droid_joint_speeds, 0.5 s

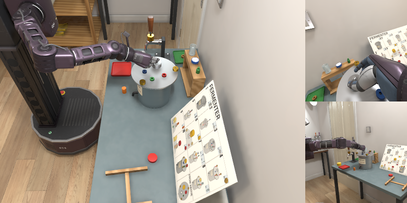R joints 100 64 -111 99 -146 29 -47, 633 -260 973, 55 61 -57, 77 -64 5, 17, tips 13 19 105, 13 61 106, 5 37 62, -8 35 54, -18 33 49. Torso joints 587. Base. Camera 611 -1159 1722, 1 65 -76, 100 -1 1

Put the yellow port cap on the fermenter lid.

[0.20, 0.03, -0.13, 0.03, 0.16, 0.00, -0.10, 0.80, 0.000, 0.000, 0.000, 0.000, 0.000, 0.000, 0.000, 0.000, 0.002, 0.000, -0.002, 0.002, 0.000, 0.000, 0.000, -0.003, 0.000, 0.000, 0.000]
